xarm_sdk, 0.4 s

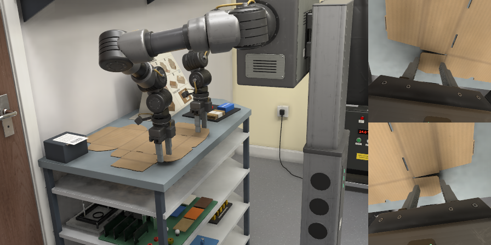R 415 -165 30, 0 5 -100, -2 -100 -5, 51. L 420 145 29, 1 -6 -100, -2 -100 6, 51. Base. Camera -297 1376 628, 43 -84 -32, -90 -44 -5
right.set_servo_cartesian([414.5, -165.4, 29.8, -177.0, -0.1, -1.3])
right.set_gripper_position(395)
left.set_servo_cartesian([420.0, 145.4, 29.1, 176.8, -0.4, -0.9])
left.set_gripper_position(396)
base.move(0.0, 0.0, 0.0)

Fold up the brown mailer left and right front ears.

right.set_servo_cartesian([414.2, -141.7, 64.1, -175.1, 0.3, -1.3])
right.set_gripper_position(386)
left.set_servo_cartesian([419.4, 122.3, 63.5, 175.1, 0.0, -0.9])
left.set_gripper_position(387)
